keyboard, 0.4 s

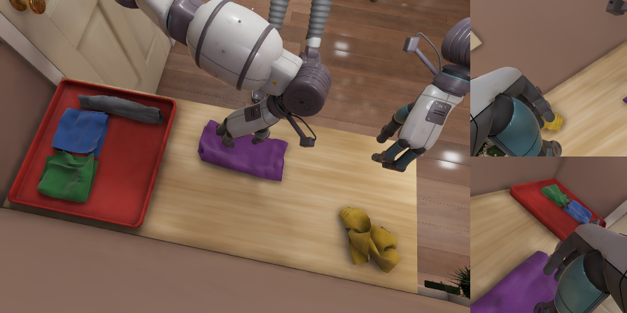R 44 672 252, 0 100 0, -100 0 -4, 46, tips 22 24 153, 30 91 155, 6 91 154. L 369 572 200, -9 99 -7, 28 9 96, 32, tips 21 -32 153, 30 -84 154, 6 -84 155. Base. Camera 765, 3 96 29, 100 -3 0

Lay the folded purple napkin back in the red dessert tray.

R> d5 f26 s4 e11
